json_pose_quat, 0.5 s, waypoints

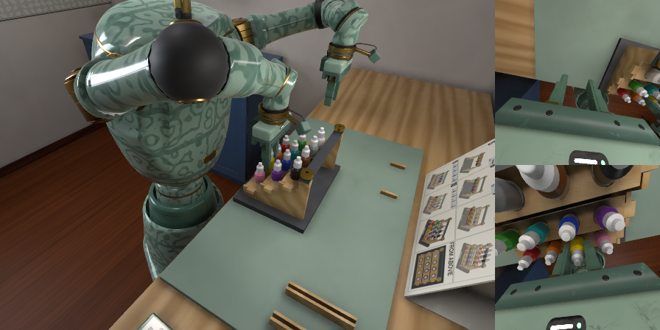R 374 -19 907, 0 0 -100, 0 -100 0, 24. L 429 246 987, 0 0 -100, 1 -100 0, 36. Base. Camera 621 -536 1347, -40 67 -63, 85 53 2
{"right": {"position": [0.374, -0.019, 0.907], "rotation": [0.001, 1.000, 0.002, 0.000], "gripper": 0.024}, "left": {"position": [0.429, 0.246, 0.987], "rotation": [0.001, 1.000, 0.003, -0.002], "gripper": 0.036}, "base": [0.000, 0.000, 0.000]}

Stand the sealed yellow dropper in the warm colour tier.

{"right": {"position": [0.374, -0.020, 0.897], "rotation": [0.001, 1.000, 0.002, 0.001], "gripper": 0.019}}
